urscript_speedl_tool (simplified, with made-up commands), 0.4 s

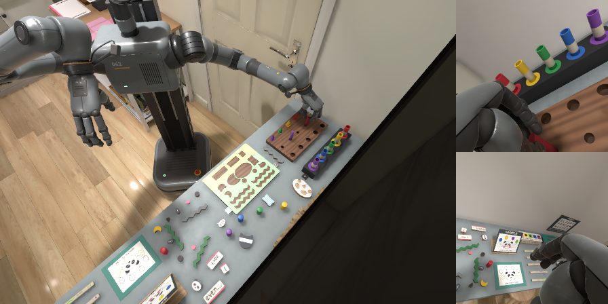R -344 506 409, 0 100 0, 8 0 -100, 96, tips 17 -13 122, 29 106 123, 6 107 125, -18 107 121. L 357 882 734, 1 100 -1, -83 1 56, 10, tips 17 -34 124, 25 -60 125, 6 -61 124, -13 -40 67. Base. Camera 967, -2 85 53, 100 3 0

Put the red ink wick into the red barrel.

right: speedl(in_tool([0.000, 0.000, 0.000, 0.00, 0.00, 0.00]), a=5)
right: rq_move(0)
right: set_thumb([0.000, 0.000, 0.000])
right: set_index([0.000, 0.000, 0.000])
right: set_middle([0.000, 0.000, 0.000])
right: set_ring([0.000, 0.000, 0.000])
left: speedl(in_tool([0.004, 0.000, -0.003, 0.00, 0.00, 0.00]), a=5)
left: rq_move(255)
left: set_thumb([0.001, -0.004, -0.002])
left: set_index([-0.001, 0.004, 0.000])
left: set_middle([0.000, 0.010, 0.000])
left: set_ring([0.000, 0.000, 0.000])
set_base([0.000, 0.000, 0.000])
